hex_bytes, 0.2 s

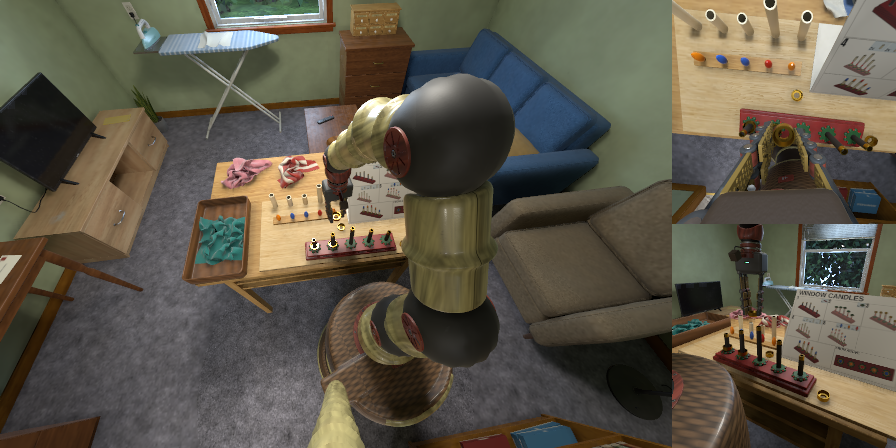R 3 705 471, -2 100 1, 96 1 28, 34. Camera 926, 0 85 52, 100 0 0

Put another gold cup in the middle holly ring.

70A9747858158098F8D17
